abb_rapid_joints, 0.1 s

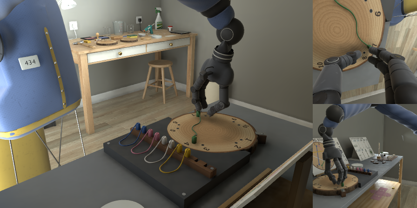R joints 122 2 -122 90 -52 45 24, 718 164 36, -23 10 -97, -90 37 25, 18, tips 0 -21 176, 15 19 177, -15 20 178. Torso joints 481. Camera 958 -666 397, -43 82 -38, 89 46 -1
MoveAbsJ [121.9,2.3,-122.3,89.9,-52.4,44.9,23.8], vmax, fine, tool0;
g_MoveTo 18.3;
Set_thumb [0.0,-21.3,176.2];
Set_index [15.2,19.4,177.0];
Set_middle [-15.2,19.6,177.9];
Set_torso [481.2];

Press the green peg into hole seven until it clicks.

MoveAbsJ [121.7,2.3,-122.4,90.2,-52.3,44.2,23.9], vmax, fine, tool0;
g_MoveTo 18.7;
Set_thumb [0.0,-21.4,176.2];
Set_index [15.2,20.4,178.9];
Set_middle [-15.2,19.3,178.1];
